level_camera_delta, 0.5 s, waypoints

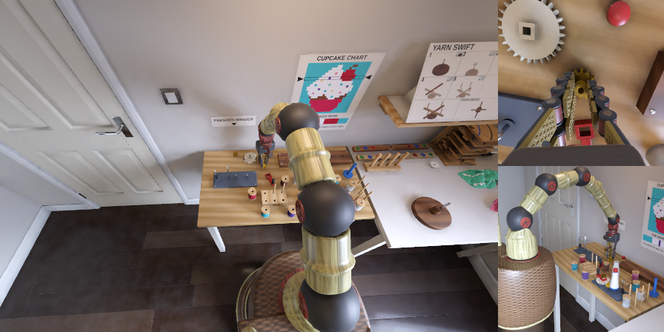R 86 942 678, 0 100 0, 95 0 30, 16. Base. Camera 977, 0 82 57, 100 0 0

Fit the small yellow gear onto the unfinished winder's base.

R492446494500494500492 B500500500
